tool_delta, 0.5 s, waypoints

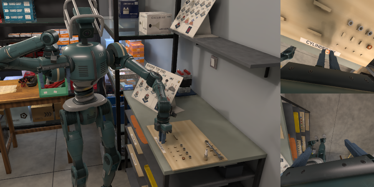R -389 424 1103, 0 100 0, -82 0 -58, 110. L 131 792 1186, 0 100 0, 45 0 -90, 14. Base. Camera 842, 0 40 92, 100 -1 0

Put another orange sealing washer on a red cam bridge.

R500500500 L675448444514502513495 B500500500
